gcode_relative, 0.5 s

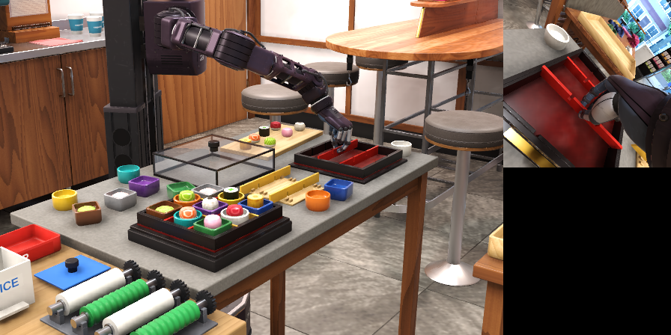R 559 -233 40, -2 1 -100, 94 -35 -2, 0, tips 11 31 105, 19 45 105, 1 42 104, -8 36 47, -19 35 43. Base. Camera 628 -2088 607, -16 93 -32, 99 17 -1

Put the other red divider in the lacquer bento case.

G91 G1 X-0.4 Y-0.8 Z-7.3
